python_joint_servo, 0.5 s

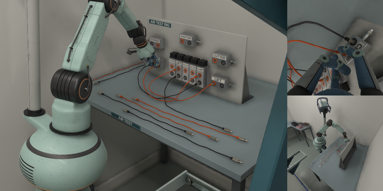R joints -24 29 93 -28 27 44, 583 216 96, 44 1 -90, 90 2 44, 25, tips 0 27 99, 15 8 147, -15 9 147. Torso joints 249. Base. Camera -644 -1115 778, 59 68 -43, 74 -67 -4
arm.servo_j([-0.413, 0.509, 1.622, -0.496, 0.479, 0.767])
arm.gripper.move(0.025)
arm.move_thumb(0.000, 0.027, 0.099)
arm.move_index(0.015, 0.008, 0.147)
arm.move_middle(-0.015, 0.009, 0.147)
torso.move(0.249)
base.move(0.000, 0.000, 0.000)

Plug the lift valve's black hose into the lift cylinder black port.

arm.servo_j([-0.396, 0.323, 1.750, -0.436, 0.540, 0.711])
arm.gripper.move(0.026)
arm.move_thumb(0.000, 0.028, 0.102)
